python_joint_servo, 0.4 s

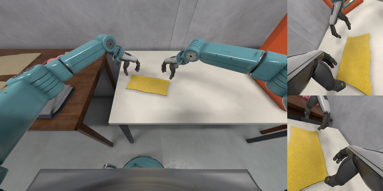R joints 97 37 -95 86 71 -49 30, 631 -147 85, -3 1 -100, 90 44 -2, 58, tips 15 11 125, 22 83 126, 4 83 126. L joints 85 20 -71 62 82 -60 -18, 650 73 86, -3 1 -100, -58 82 2, 58, tips 15 -10 124, 21 -83 125, 4 -83 125. Torso joints 228. Base. Head 0 54. Camera 174 0 492, 58 0 -81, 0 -100 0
right.servo_j([1.688, 0.641, -1.660, 1.494, 1.231, -0.860, 0.530])
right.gripper.move(0.058)
right.move_thumb(0.015, 0.011, 0.125)
right.move_index(0.022, 0.083, 0.126)
right.move_middle(0.004, 0.083, 0.126)
left.servo_j([1.485, 0.354, -1.244, 1.088, 1.433, -1.047, -0.317])
left.gripper.move(0.058)
left.move_thumb(0.015, -0.010, 0.124)
left.move_index(0.021, -0.083, 0.125)
left.move_middle(0.004, -0.083, 0.125)
torso.move(0.228)
base.move(0.000, 0.000, 0.000)
head.move(0.001, 0.951)

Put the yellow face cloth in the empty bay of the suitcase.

right.servo_j([1.646, 0.658, -1.615, 1.426, 1.455, -0.794, 0.097])
right.gripper.move(0.059)
right.move_thumb(0.015, 0.010, 0.125)
right.move_index(0.022, 0.084, 0.126)
left.servo_j([1.467, 0.356, -1.218, 1.035, 1.592, -1.106, -0.655])
left.gripper.move(0.059)
left.move_middle(0.005, -0.084, 0.125)
head.move(-0.001, 0.950)
